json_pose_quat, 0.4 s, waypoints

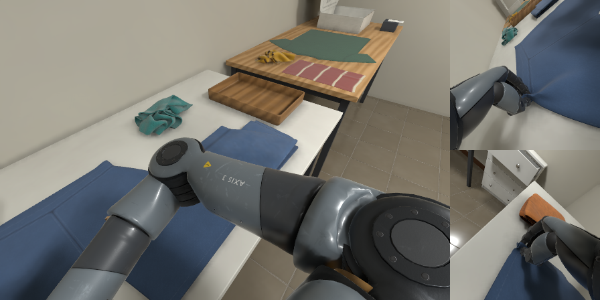R 206 295 816, 0 0 -100, -30 95 1, 0, tips 17 44 120, 25 60 124, 6 60 124, -13 55 121. L 632 301 817, 2 -6 -100, -46 88 -6, 0, tips 17 -42 121, 25 -58 124, 6 -58 124, -13 -54 121. Base. Head -35 42. Camera 118 -48 1319, 61 -43 -67, -57 -82 0
{"right": {"position": [0.206, 0.295, 0.816], "rotation": [0.002, 0.154, -0.988, -0.003], "gripper": 0.000, "thumb": [0.017, 0.044, 0.120], "index": [0.025, 0.060, 0.124], "middle": [0.006, 0.060, 0.124], "ring": [-0.013, 0.055, 0.121]}, "left": {"position": [0.632, 0.301, 0.817], "rotation": [0.002, -0.239, 0.970, -0.029], "gripper": 0.000, "thumb": [0.017, -0.042, 0.121], "index": [0.025, -0.058, 0.124], "middle": [0.006, -0.058, 0.124], "ring": [-0.013, -0.054, 0.121]}, "base": [0.000, 0.000, 0.000], "head": [-0.610, 0.735]}

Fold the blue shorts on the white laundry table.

{"right": {"position": [0.211, 0.286, 0.842], "rotation": [0.024, 0.150, -0.988, -0.002], "thumb": [0.021, 0.067, 0.108], "index": [0.023, 0.041, 0.116], "middle": [0.006, 0.051, 0.120]}, "left": {"position": [0.633, 0.300, 0.835], "rotation": [0.002, -0.244, 0.969, -0.029], "thumb": [0.021, -0.068, 0.108], "index": [0.023, -0.040, 0.116], "middle": [0.006, -0.049, 0.120]}, "head": [-0.608, 0.735]}
